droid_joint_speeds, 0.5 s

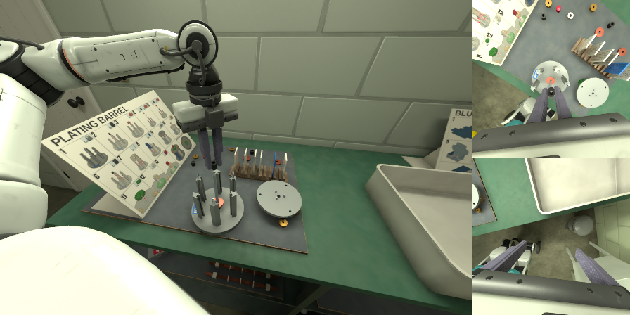R joints -12 130 27 103 -49 90 -153, 383 -348 289, 0 0 -100, 0 -100 0, 128. L joints 127 59 -107 114 -67 97 -62, 387 273 218, 1 1 -100, 90 -43 0, 18. Torso joints 368. Head 32 38. Camera 143 46 490, 67 42 -62, 53 -85 0

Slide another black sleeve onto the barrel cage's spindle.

[0.00, 0.00, 0.00, 0.00, 0.00, 0.00, 0.00, 0.00, -0.02, 0.02, 0.00, 0.08, -0.01, -0.03, 0.05, 0.90, 0.000, 0.00, 0.00]
